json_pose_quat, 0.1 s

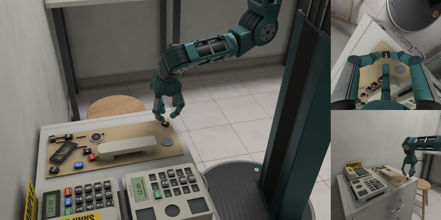R 366 38 51, 0 0 -100, -39 92 0, 27, tips 0 -22 153, 18 11 153, -19 11 153. Base. Camera 411 914 696, -4 -81 -58, -100 5 0
{"arm": {"position": [0.366, 0.038, 0.051], "rotation": [0.001, -0.199, 0.980, 0.000], "gripper": 0.027, "thumb": [0.000, -0.022, 0.153], "index": [0.018, 0.011, 0.153], "middle": [-0.019, 0.011, 0.153]}, "base": [0.000, 0.000, 0.000]}

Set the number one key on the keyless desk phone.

{"arm": {"position": [0.366, 0.038, 0.050], "rotation": [0.000, -0.199, 0.980, 0.000], "thumb": [0.000, -0.022, 0.152]}}
